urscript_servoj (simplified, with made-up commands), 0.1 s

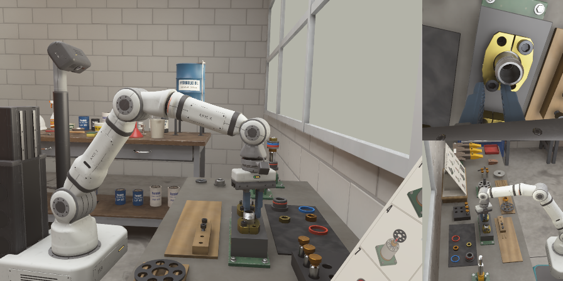R joints 9 30 75 0 75 58, 652 -96 91, 0 0 -100, -92 -39 0, 20. Torso joints 277. Base. Camera 679 -957 397, -16 98 -13, 99 17 2
servoj([0.1625, 0.5220, 1.3144, 0.0026, 1.3026, 1.0106])
rq_move(208)
set_torso([0.277])
set_base([0.000, 0.000, 0.0000])

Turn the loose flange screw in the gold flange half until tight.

servoj([0.1627, 0.5215, 1.3140, 0.0025, 1.3040, 0.9648])
set_base([0.000, 0.000, -0.0001])
